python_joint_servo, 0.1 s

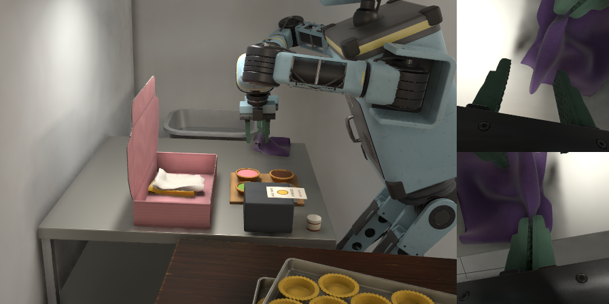R joints 125 61 -119 132 92 -55 -23, 354 -199 43, -5 33 -94, 100 -2 -6, 2. L joints 119 -7 -106 90 98 -70 4, 370 -124 45, -5 -5 -100, -100 2 5, 48. Torso joints 432. Base. Camera 458 1451 580, 0 -94 -35, -100 -1 3
right.servo_j([2.180, 1.072, -2.076, 2.296, 1.610, -0.967, -0.405])
right.gripper.move(0.002)
left.servo_j([2.077, -0.120, -1.851, 1.579, 1.714, -1.222, 0.067])
left.gripper.move(0.048)
torso.move(0.432)
base.move(0.000, 0.000, 0.000)

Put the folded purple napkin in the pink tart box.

right.gripper.move(0.005)
left.servo_j([2.064, -0.135, -1.859, 1.557, 1.711, -1.225, 0.061])
left.gripper.move(0.045)
